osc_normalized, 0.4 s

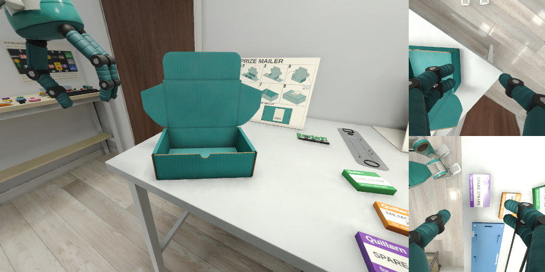R 270 -276 145, 1 1 -100, 90 -44 1, 76, tips 0 -47 146, 12 46 147, -12 46 147. L 472 191 199, 0 -17 -99, 3 99 -17, 62, tips 0 40 146, 12 -39 146, -12 -39 146. Base. Head -3 27. Camera 195 -3 252, 89 -5 -45, -5 -100 0

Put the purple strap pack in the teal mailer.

[0.000, 0.000, 0.000, 0.000, 0.000, 0.000, -0.20, 0.000, 0.000, 0.000, 0.000, 0.000, 0.000, 0.000, 0.000, 0.000, 0.000, 0.000, 0.000, 0.000, 0.000, 0.000, 0.01, 0.000, 0.000, 0.000, 0.000, 0.000, 0.000, 0.000, 0.000, 0.000, 0.017, -0.005, 0.001, 0.000, 0.000]
